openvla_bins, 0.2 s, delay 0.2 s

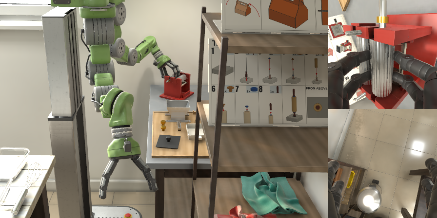R -102 232 1103, 12 99 -10, -96 9 -28, 126, tips 18 -74 147, 18 74 147, -18 74 147, -18 -74 147. L 61 -192 2333, 57 82 -4, -63 47 62, 28, tips 19 21 145, 18 -23 146, -18 -22 146, -18 22 145. Base. Camera 869, 2 -92 -40

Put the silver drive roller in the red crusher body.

128 128 128 128 128 128 255 128 128 128 128 128 128 128 128 128 128 128 128 128 128 128 128 128 128 32 128 151 138 128 94 148 128 94 148 128 158 145 128 128 128
